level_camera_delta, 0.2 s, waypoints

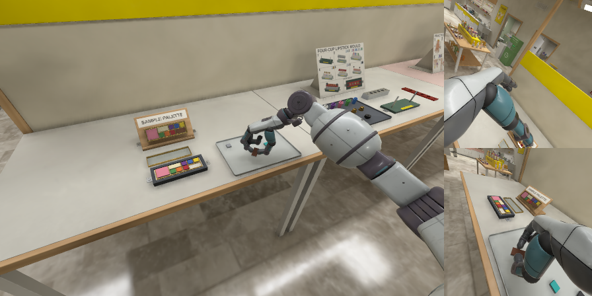R 131 516 583, -14 97 -20, -92 -5 40, 5, tips 24 38 134, 27 73 136, 9 54 82. L -281 -16 328, 15 44 89, 99 0 -16, 119, tips 21 14 152, 30 -130 154, 6 -130 154. Head -23 40. Camera 565, 0 65 76, 100 0 0

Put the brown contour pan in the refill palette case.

R438496488507523506495t501506497i501494497m500500497 L500500500t500500500i500500500m500500500
